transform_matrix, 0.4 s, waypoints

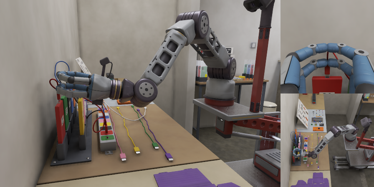R 1108 390 228, 98 -2 19, -3 -100 4, 0, tips 19 -5 131, 18 5 131, -18 7 131, -18 -7 131. Base. Camera 1008 977 310, -23 -95 -21, -97 23 0
matrix: -0.185 -0.032 0.982 1.108 0.049 -0.999 -0.023 0.390 0.982 0.044 0.186 0.228; gripper: 0.000; thumb: 0.019 -0.005 0.131; index: 0.018 0.005 0.131; middle: -0.018 0.007 0.131; ring: -0.018 -0.007 0.131
base: 0.000 0.000 0.000

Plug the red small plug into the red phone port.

matrix: -0.185 -0.032 0.982 1.111 0.049 -0.999 -0.023 0.389 0.982 0.044 0.186 0.221; gripper: 0.001; thumb: 0.019 0.005 0.124; index: 0.018 -0.011 0.121; middle: -0.018 -0.008 0.121; ring: -0.018 0.008 0.121
